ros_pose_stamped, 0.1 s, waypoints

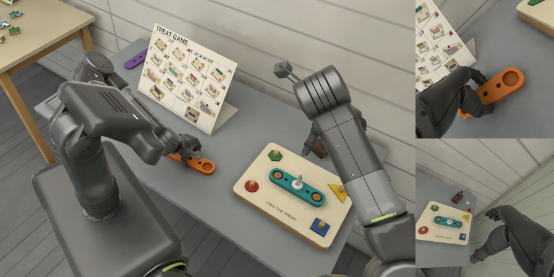R 456 -112 459, 0 0 -100, 100 0 0, 96, tips 15 -12 123, 21 106 124, 4 106 125, -13 107 122, -28 104 102. L 365 296 19, 0 -1 -100, -91 -42 0, 48, tips 15 -15 124, 24 -78 125, 7 -78 125, -10 -40 61, -21 -40 55. Base. Camera -32 -346 1010, 39 52 -76, 81 -59 1
right_pose: {position: {x: 0.4557, y: -0.1120, z: 0.4586}, orientation: {x: -0.708, y: -0.707, z: -0.001, w: 0.001}}
right_gripper: {position: 0.0960}
right_thumb: {thumb_x: 0.0149, thumb_y: -0.0121, thumb_z: 0.1231}
right_index: {index_x: 0.0211, index_y: 0.1057, index_z: 0.1242}
right_middle: {middle_x: 0.0039, middle_y: 0.1063, middle_z: 0.1253}
right_ring: {ring_x: -0.0125, ring_y: 0.1067, ring_z: 0.1216}
right_little: {little_x: -0.0282, little_y: 0.1044, little_z: 0.1022}
left_pose: {position: {x: 0.3651, y: 0.2961, z: 0.0187}, orientation: {x: 0.841, y: -0.541, z: 0.002, w: 0.002}}
left_gripper: {position: 0.0485}
left_thumb: {thumb_x: 0.0151, thumb_y: -0.0148, thumb_z: 0.1244}
left_index: {index_x: 0.0236, index_y: -0.0783, index_z: 0.1253}
left_middle: {middle_x: 0.0068, middle_y: -0.0783, middle_z: 0.1253}
left_ring: {ring_x: -0.0099, ring_y: -0.0401, ring_z: 0.0607}
left_little: {little_x: -0.0212, little_y: -0.0401, little_z: 0.0550}
base: {forward: 0.0000, left: 0.0000, turn_left: 0.000}

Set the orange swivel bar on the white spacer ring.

right_pose: {position: {x: 0.4556, y: -0.1119, z: 0.4586}, orientation: {x: -0.707, y: -0.707, z: 0.001, w: 0.000}}
right_thumb: {thumb_x: 0.0149, thumb_y: -0.0120, thumb_z: 0.1231}
left_pose: {position: {x: 0.3652, y: 0.2959, z: 0.0213}, orientation: {x: 0.839, y: -0.544, z: 0.000, w: 0.001}}
left_gripper: {position: 0.0348}
left_thumb: {thumb_x: 0.0165, thumb_y: -0.0394, thumb_z: 0.1194}
left_index: {index_x: 0.0226, index_y: -0.0668, index_z: 0.1235}
left_middle: {middle_x: 0.0064, middle_y: -0.0655, middle_z: 0.1222}
left_ring: {ring_x: -0.0099, ring_y: -0.0402, ring_z: 0.0586}
left_little: {little_x: -0.0212, little_y: -0.0407, little_z: 0.0532}
base: {forward: 0.0005, left: 0.0002, turn_left: 0.000}
